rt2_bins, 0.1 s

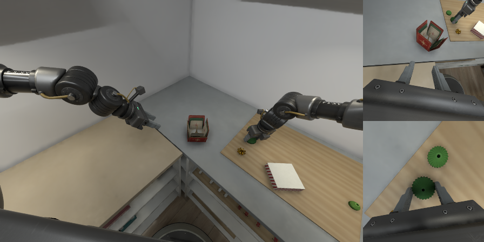R 620 -298 820, 20 7 -98, 33 -94 0, 57. L 505 180 999, 38 -51 -77, -80 -60 0, 45. Base. Camera 129 11 1424, 68 10 -73, 14 -99 0

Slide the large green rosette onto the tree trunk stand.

0 128 128 130 128 128 128 131 128 128 128 128 128 128 150 128 128 128
